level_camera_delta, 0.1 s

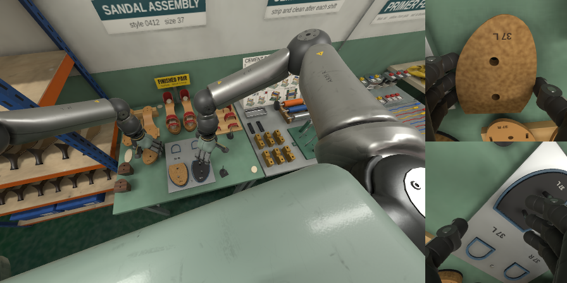R -18 608 310, 0 100 -1, -50 -1 -87, 64, tips 0 -41 145, 23 39 146, 0 41 147, -23 39 146. L -326 666 349, 0 100 0, -100 0 -1, 81, tips 0 49 145, 23 -47 147, 0 -50 146, -23 -48 147. Base. Head -19 58. Camera 704, 0 85 53, 100 0 0

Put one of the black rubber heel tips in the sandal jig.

R516495520500535500501t500500500i500500500m500500500r500500500 L528485492500499500486t500488499i500504500m500509500r500508500 B500500500
